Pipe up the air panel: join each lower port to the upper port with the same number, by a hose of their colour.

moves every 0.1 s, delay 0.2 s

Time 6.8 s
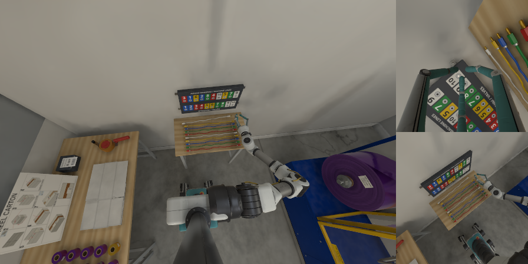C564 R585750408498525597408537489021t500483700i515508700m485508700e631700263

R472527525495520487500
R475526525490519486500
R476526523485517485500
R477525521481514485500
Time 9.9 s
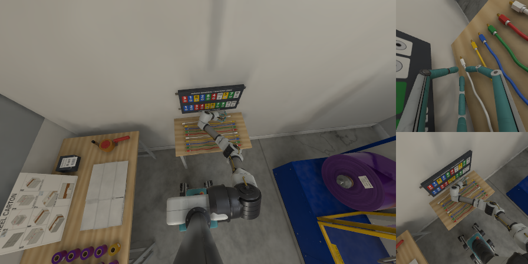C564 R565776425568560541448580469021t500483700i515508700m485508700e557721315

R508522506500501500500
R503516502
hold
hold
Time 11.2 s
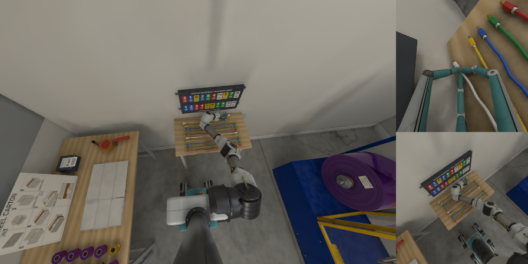C564 R569784428569560540448580470004t500488700i507499696m493499696e552720317

hold
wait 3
R498488493
R496478488
R493468486
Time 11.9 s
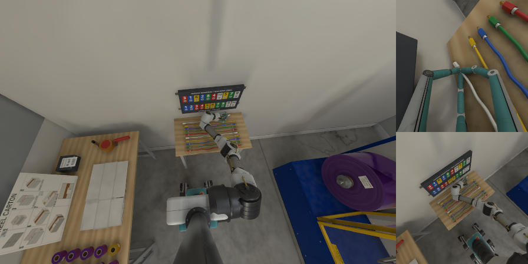C564 R569784428569560540448580470004t500488700i507499696m493499696e552720317

R492466488
R493475492
hold
R498494498
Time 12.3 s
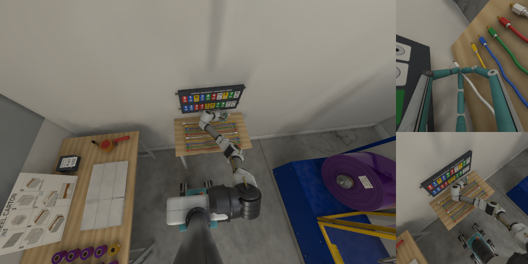C564 R567775424569561540447580470004t500488700i507499696m493499696e558721315

hold
hold
hold
hold
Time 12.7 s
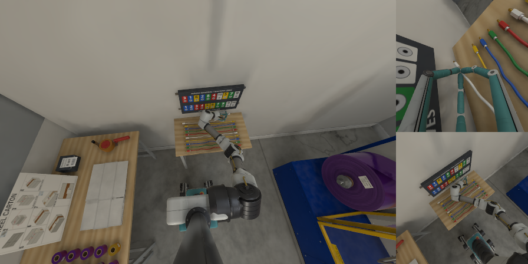C564 R566773424569560540448580470004t500488700i507499696m493499696e559721315

R500495491499497500500
R501492484498495500500
R504489475497491500500e538509482
R505487471495488501500
R505486469494485501500
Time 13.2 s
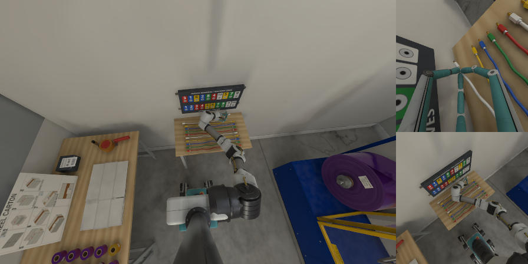C564 R566772421567561542449579467004t500488700i507499696m493499696e562723313

R505486468494482502500
R505485467496481503500
R506484466498480503500
R507483464502479504500
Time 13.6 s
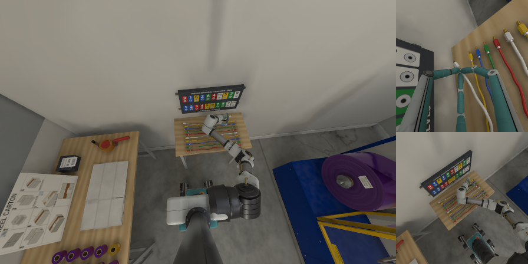C564 R568768412558565549454576454004t500488700i507499696m493499696e577725305

R507480461506479504500
R508475457509478503500
R508468454511477501500
R508464459511473498500
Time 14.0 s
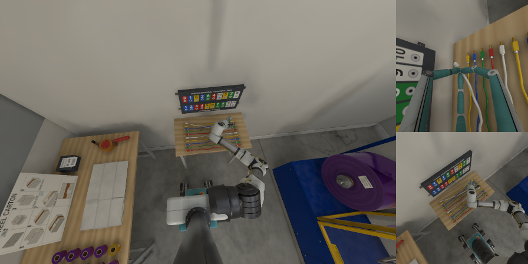C564 R569763401542565563463576446004t500488700i507499696m493499696e596725292

R508462467509471496500
R506466479506470495500
R504472491504472496500
R502479504502474497500
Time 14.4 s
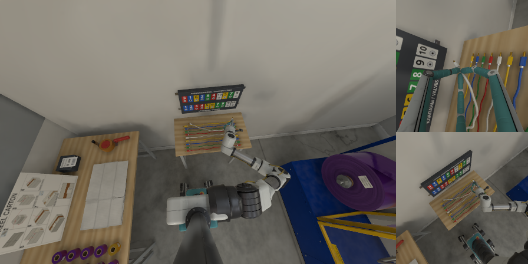C564 R570751391522557580481582447004t500488700i507499696m493499696e619714275

R500484517502477498500
R498490536501481499500
R496495551501485499500
R494498556501490500500
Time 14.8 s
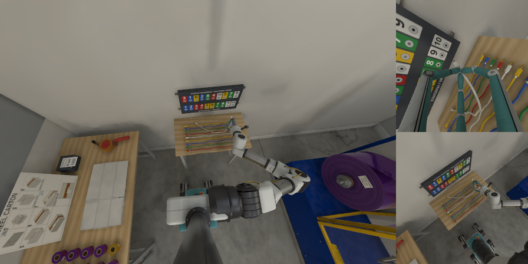C564 R569745393500554584499584446004t500488700i507499696m493499696e632697268

R494499550501494500500
R495499533
R497498517
R498498506500499500500
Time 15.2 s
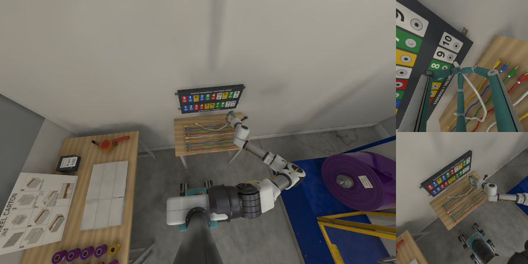C564 R567745411490553584506585447004t500488700i507499696m493499696e627698277

hold
hold
hold
hold
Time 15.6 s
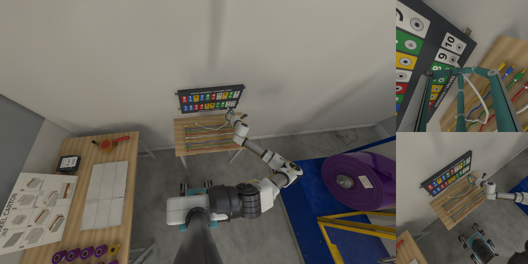C564 R567744413489553584506585447004t500488700i507499696m493499696e627699278

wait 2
R500496500
R501494501
R501495502
R499497502
R497500503
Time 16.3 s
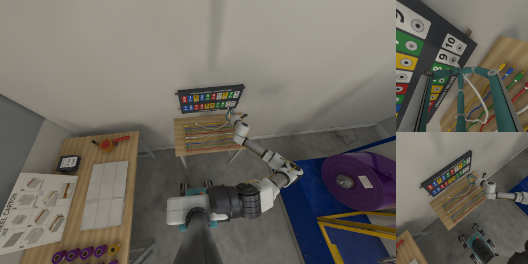C564 R567744413489553584506585447004t500488700i507499696m493499696e627698279

R497501503
R497501505
R498499505
R498498504
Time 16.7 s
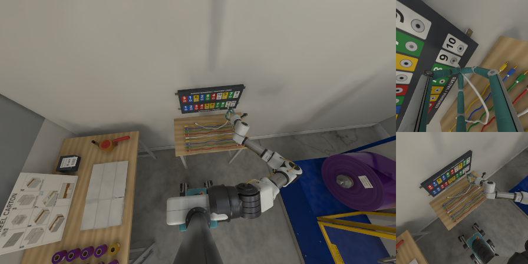C564 R567744415489553584506585447004t500488700i507499696m493499696e626699279

hold
hold
R499501502508500501500
R499503503515500502500
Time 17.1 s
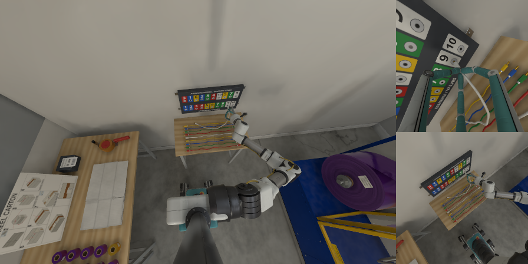C564 R567744416489553584506585447004t500488700i507500696m493500696e626699281

R499506502521500502500
R498505503523500502500
R497506504523500502500
R498507505522500502500m518494492
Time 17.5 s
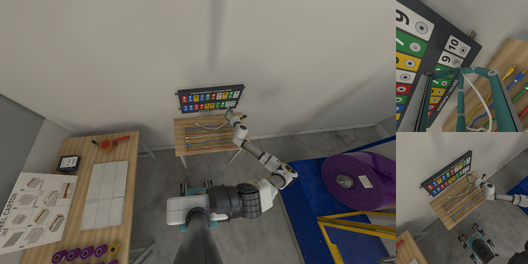C564 R567744417489540591504592461004t500489700i507500696m494500695e624706277

R500507506516500502500
R501504510
R500501515
R500498516
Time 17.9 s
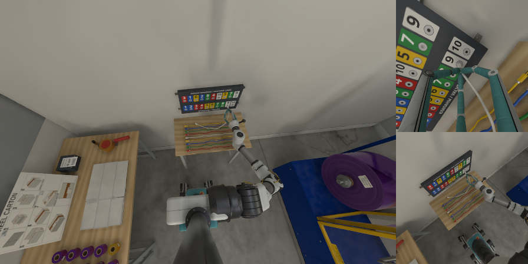C564 R566745419488519597502598481003t500489700i507500695m494500695e611725267

R499497514
R499497513t500502500
hold
Rt500503500
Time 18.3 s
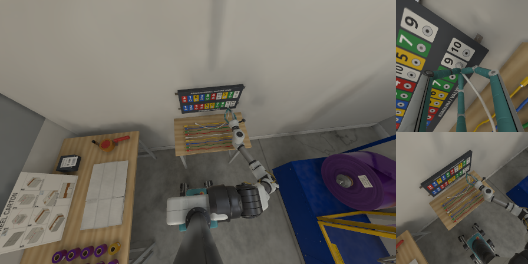C564 R567746422488517598502599483003t500490700i507501695m494501695e607729268

Rt500502500
hold
Rt500503500
Rt500502500
R500497506
R500498500
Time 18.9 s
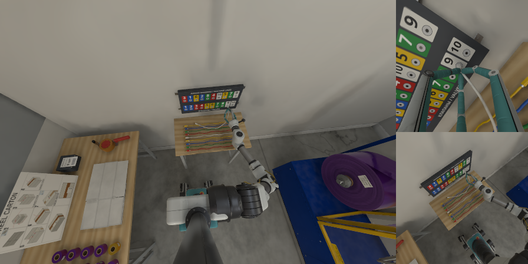C563 R566746422488517598502599483003t500490700i507501695m494501695e607729268

R501498496
R501498495
R500498496
R500498497
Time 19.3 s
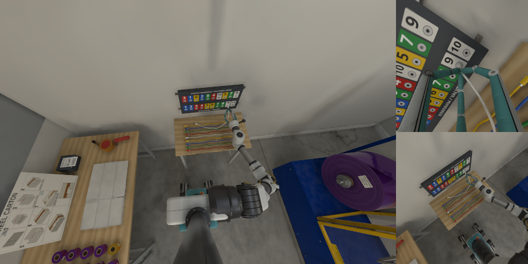C564 R567745420488517598502599483003t500489700i507500695m494500695e608729266

hold
hold
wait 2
Rt500496499i506509504m493509505
R500497495t500493499i510512505m489512506
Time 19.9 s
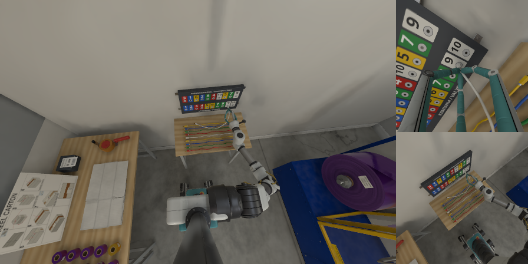C564 R567745419488517598502599483003t500489700i507499695m494499695e608729264

R501494481i510513504m488513505
R503490464t500498500i505504502m494505502e517492470
R505486444499499499500i499498500m500499500e527484454
R508484431499498499500i498497499m503497499e531477442
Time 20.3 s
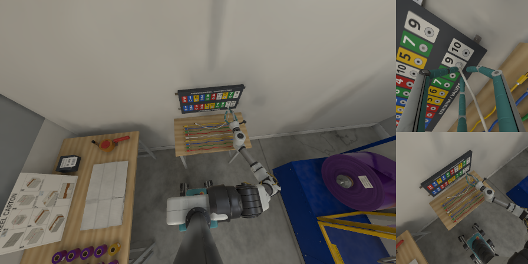C564 R568745416488517598502599483026t500482699i517512700m483511701e609728263

R508486426498496498500e531472437
R506488427498495498500e526470436
R498492431498492497500
R487496438498488497500
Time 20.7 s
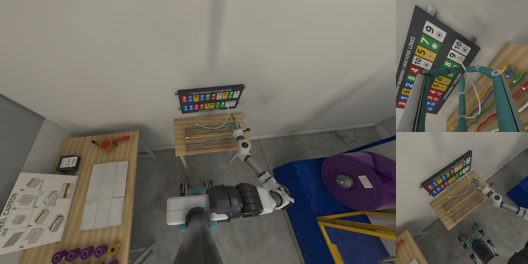C564 R570741394486519597503598481022t500483699i515509700m485509700e619721246

R470503458499483497500
R455509481501478498500
R447513505501474498500
R445515519500472498500
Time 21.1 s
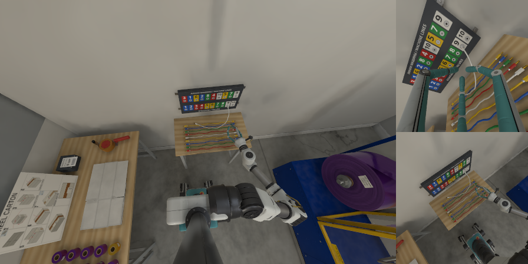C564 R564740376473522594509597480022t500483699i515509699m485509700e624713230

R449513525497472496500
R455511526493473494500
R464507523491477492500
R472506520490481492500
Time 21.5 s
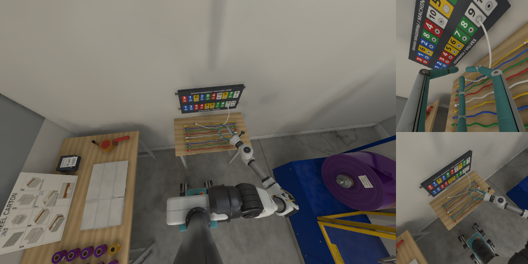C564 R545746381447523581518597484022t500483699i515509699m485509700e621719238

R477505516490485492500
R478504514490488492500
R478504513490490491500
R478505513491492491500
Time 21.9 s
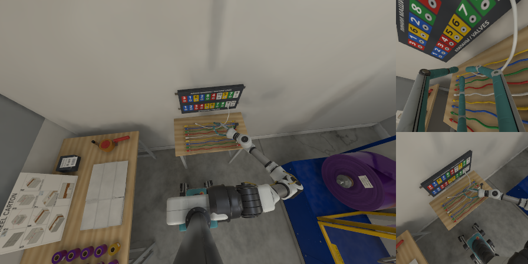C564 R534749386433536565530593479022t500483699i515509699m485509700e627708261

R476506514490493491500
R474507515490494490500
R470509517490496490500
R467514519490498489500e477491549
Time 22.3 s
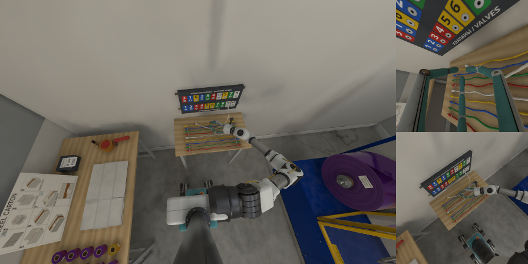C564 R527752390432549554540587472022t500483699i515509699m485509700e627699277

R461525521490499489500
R458537524491498489500
R461545522493498492500
R469545518496497495500
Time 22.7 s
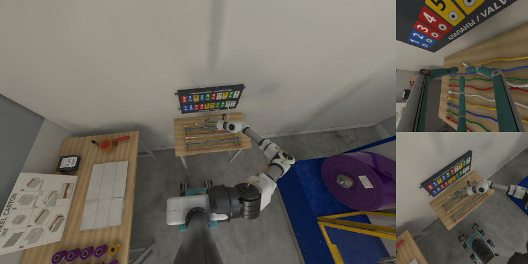C564 R517759396437562546551578464022t500483699i515509699m485509700e620696293

R481533510
hold
R497505501
hold
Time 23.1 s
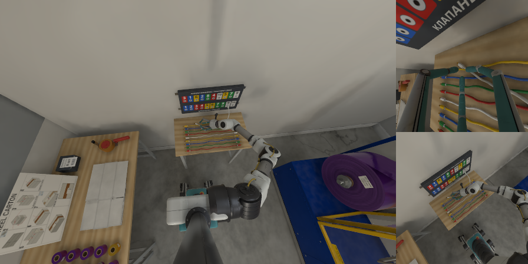C564 R508774401439568540556573462022t500483699i515509699m485509700e607703304

R499500499
hold
hold
hold
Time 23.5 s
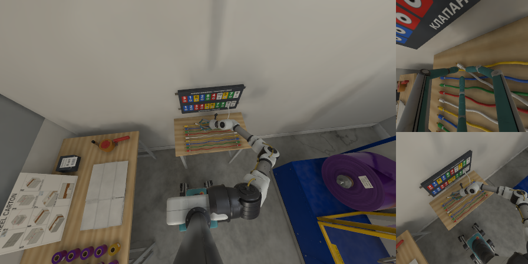C564 R508775402439568541556573462022t500483699i515509699m485509700e606704304

hold
R491505503
R485513507
R484521508
R489524505
R495517501
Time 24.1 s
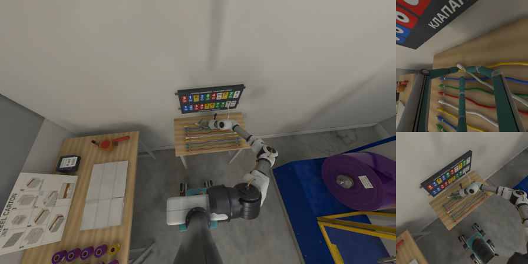C564 R506776403439568541556573462022t500483699i515509699m485509700e604705305

hold
hold
hold
Rt500508500i488493498m512494498
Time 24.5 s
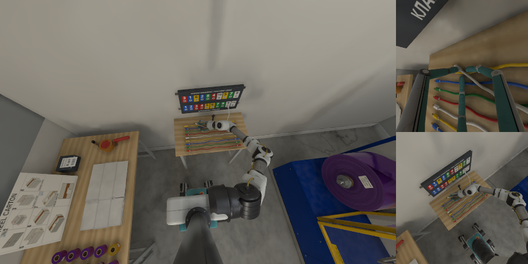C564 R503783404439568541556573462021t500483699i515508699m485508700e600709306

R499500500i476487490m523487490
Rt500506500i479488490
Ri484493491m517493491
Rt500504500i484494491m517494491
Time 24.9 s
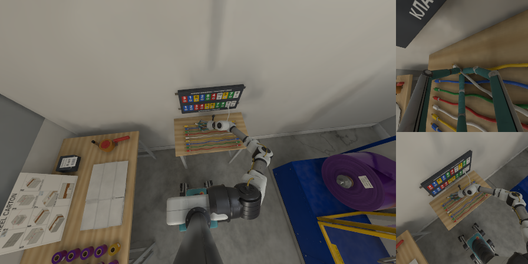C564 R504783404439568541556573462004t500490700i507502698m493502698e599709306

Rt500505499
Rt500507499
Rt500507499
Rt500508499
